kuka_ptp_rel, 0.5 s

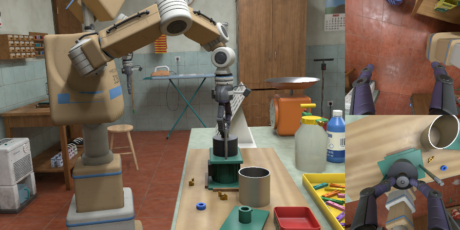R joints 118 27 -129 88 -65 25 -89, 446 -287 197, 0 0 -100, -55 -83 1, 29, tips 0 -23 146, 0 22 146. L joints -40 138 -81 79 49 42 -134, 166 714 231, 0 0 -100, 0 -100 0, 126, tips 0 75 146, 0 -74 147. Torso joints 539. Base. Camera 117 -1365 470, 14 97 -19, 99 -15 -5

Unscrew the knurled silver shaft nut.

R: PTP_REL {A1 -4.38, A2 2.58, A3 9.08, A4 -1.32, A5 -7.67, A6 -4.45, A7 55.20}
R: GRIP(32.5)
R: SET_thumb({thumb_x 0.0, thumb_y -2.4, thumb_z 0.1})
R: SET_index({index_x 0.0, index_y 1.8, index_z 0.1})
